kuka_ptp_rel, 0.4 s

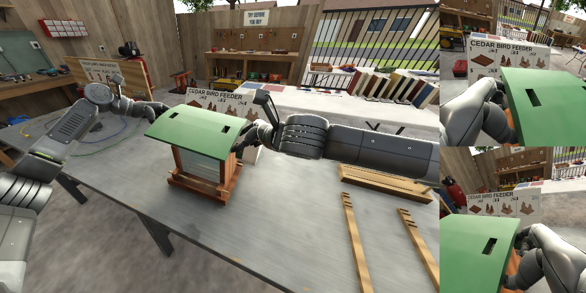R joints 104 33 -86 115 49 -62 125, 525 33 218, 20 71 -67, 97 -26 2, 45, tips 10 6 123, 15 89 124, 6 44 75, -10 40 66, -21 39 60. L joints 78 54 -46 72 111 -72 16, 586 278 218, -16 -73 -66, -97 23 -2, 47, tips 10 -5 124, 15 -89 124, 7 -43 74, -10 -40 66, -21 -39 60. Torso joints 230. Base. Head 10 31. Camera 134 17 491, 78 14 -61, 17 -99 -2

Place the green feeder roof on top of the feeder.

R: PTP_REL {A1 0.77, A2 -0.18, A3 -0.01, A4 -0.57, A5 2.13, A6 -0.97, A7 -1.01}
R: GRIP(43.9)
L: PTP_REL {A1 -0.38, A2 -0.42, A3 -0.18, A4 -0.30, A5 0.28, A6 -0.13, A7 0.77}
L: GRIP(46.1)
L: SET_index({index_x -0.6, index_y -1.1, index_z 0.9})
